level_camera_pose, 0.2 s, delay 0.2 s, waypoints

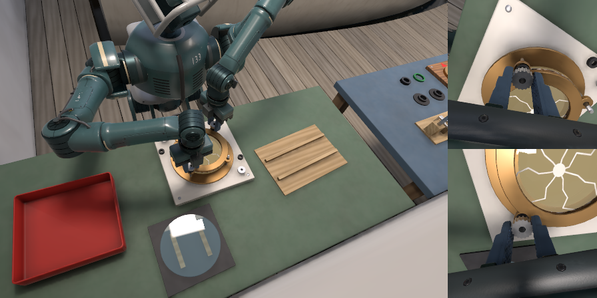R -20 708 381, 0 100 1, 88 0 48, 26. L 47 709 549, 0 100 0, 65 0 -76, 27. Base. Camera 1652, 10 84 53, 99 -11 0
R495677345500600501588500548026 L512677387500600500565500424027 B500500500

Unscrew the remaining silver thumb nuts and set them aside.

R495676345500600501585499552016 L512676387500600500569500427017
